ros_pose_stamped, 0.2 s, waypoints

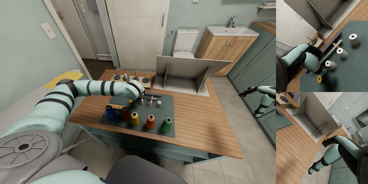R 488 -292 233, 0 0 -100, 99 15 0, 81, tips 13 -10 103, 18 89 104, 3 90 105. L 495 165 77, 0 0 -100, -100 -9 0, 37, tips 12 -14 104, 18 -64 105, 4 -65 105. Base. Camera 142 30 558, 61 27 -74, 36 -93 -5
right_pose: {position: {x: 0.4879, y: -0.2916, z: 0.2329}, orientation: {x: 0.650, y: 0.760, z: 0.001, w: 0.001}}
right_gripper: {position: 0.0806}
right_thumb: {thumb_x: 0.0127, thumb_y: -0.0104, thumb_z: 0.1033}
right_index: {index_x: 0.0178, index_y: 0.0890, index_z: 0.1043}
right_middle: {middle_x: 0.0034, middle_y: 0.0896, middle_z: 0.1053}
left_pose: {position: {x: 0.4953, y: 0.1647, z: 0.0771}, orientation: {x: 0.738, y: -0.675, z: 0.000, w: 0.001}}
left_gripper: {position: 0.0375}
left_thumb: {thumb_x: 0.0125, thumb_y: -0.0144, thumb_z: 0.1043}
left_index: {index_x: 0.0176, index_y: -0.0644, index_z: 0.1053}
left_middle: {middle_x: 0.0037, middle_y: -0.0646, middle_z: 0.1051}
base: {forward: 0.0000, left: 0.0000, turn_left: 0.000}

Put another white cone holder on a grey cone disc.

right_pose: {position: {x: 0.4876, y: -0.2919, z: 0.2329}, orientation: {x: 0.650, y: 0.760, z: 0.001, w: 0.001}}
right_thumb: {thumb_x: 0.0126, thumb_y: -0.0103, thumb_z: 0.1033}
left_pose: {position: {x: 0.4951, y: 0.1651, z: 0.0752}, orientation: {x: 0.738, y: -0.675, z: 0.000, w: 0.001}}
left_gripper: {position: 0.0372}
left_thumb: {thumb_x: 0.0126, thumb_y: -0.0141, thumb_z: 0.1043}
left_index: {index_x: 0.0176, index_y: -0.0646, index_z: 0.1052}
base: {forward: 0.0001, left: 0.0000, turn_left: 0.000}
